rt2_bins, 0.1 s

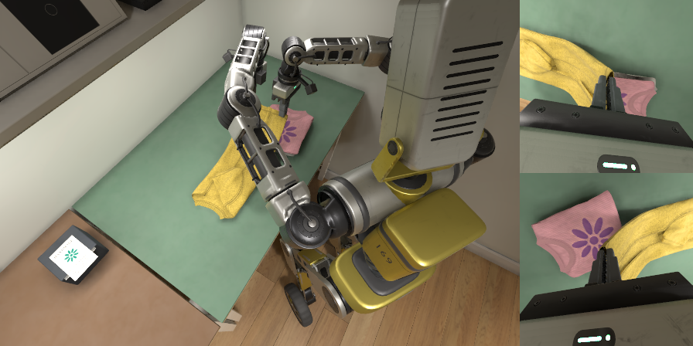R 456 40 936, -8 14 -99, -53 83 16, 3. L 564 110 937, -9 15 -99, 53 -83 -17, 4. Base. Camera -78 375 1595, 47 -21 -86, -44 -90 -2

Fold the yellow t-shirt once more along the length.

0 124 134 130 127 128 128 248 124 133 130 127 127 128 240 128 128 128
